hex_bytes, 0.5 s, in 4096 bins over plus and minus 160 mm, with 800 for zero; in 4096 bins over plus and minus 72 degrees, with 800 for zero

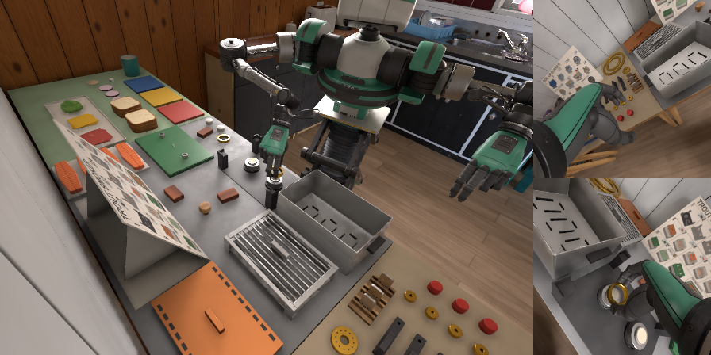R 71 569 707, 1 100 -1, -37 0 -93, 42, tips 15 17 125, 24 74 125, 6 74 125, -10 42 56, -22 42 51. L 483 403 475, 0 100 0, 73 0 69, 64, tips 15 -7 125, 24 -86 126, 6 -86 125, -10 -40 66, -22 -39 59. Base. Camera 638, 5 65 76, 100 -7 0

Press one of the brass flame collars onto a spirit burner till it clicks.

8118178768027F2800B7B80080080080080080080080080080080080080080080080080080080080080052F800800800800800800800800800800800800800800800800800800
